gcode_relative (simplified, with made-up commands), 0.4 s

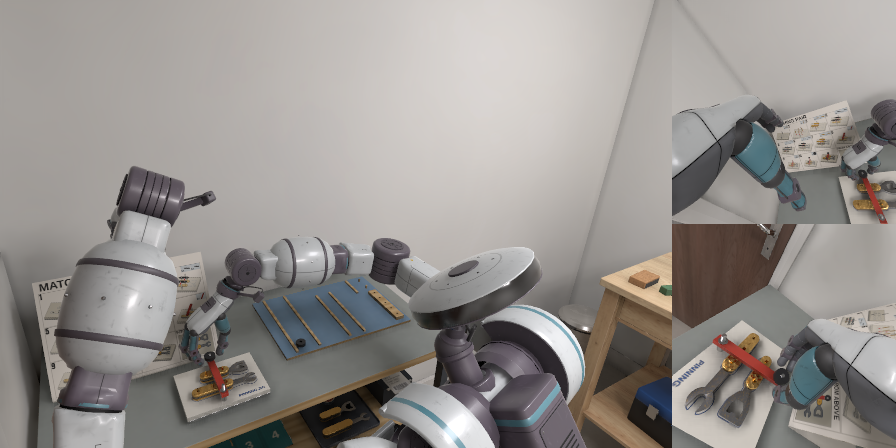R 746 236 74, 2 0 -100, 18 98 0, 36, tips 21 30 153, 33 86 155, 9 86 154. L 659 397 449, 24 -8 -97, -97 -4 -24, 119, tips 22 14 152, 30 -130 154, 6 -130 154. Base. Camera -164 690 884, 64 -65 -40, -70 -71 3

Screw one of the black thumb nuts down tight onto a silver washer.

T1 G91 G1 X-0.6 Y0.2 Z0.5 A-0.2 B0.0 C11.4 S35.9
